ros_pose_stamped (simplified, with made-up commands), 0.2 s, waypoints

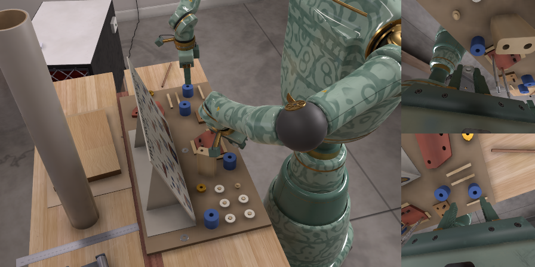R 367 -325 114, -1 0 -100, -26 -97 1, 52. L 333 36 116, -38 -23 -90, 54 -84 -1, 26. Base. Camera 679 791 959, -21 -68 -70, -94 33 -3
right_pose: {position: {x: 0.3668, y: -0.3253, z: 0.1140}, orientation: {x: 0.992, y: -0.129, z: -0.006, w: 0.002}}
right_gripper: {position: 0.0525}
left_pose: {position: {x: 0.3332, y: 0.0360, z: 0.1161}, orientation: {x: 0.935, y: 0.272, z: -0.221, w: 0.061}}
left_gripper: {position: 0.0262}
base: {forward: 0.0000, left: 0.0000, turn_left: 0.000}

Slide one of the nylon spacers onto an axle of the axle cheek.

right_pose: {position: {x: 0.3668, y: -0.3251, z: 0.1141}, orientation: {x: 0.992, y: -0.129, z: -0.006, w: 0.002}}
left_pose: {position: {x: 0.3235, y: -0.0062, z: 0.1437}, orientation: {x: 0.942, y: 0.243, z: -0.225, w: 0.057}}
left_gripper: {position: 0.0000}
base: {forward: 0.0000, left: 0.0001, turn_left: 0.000}
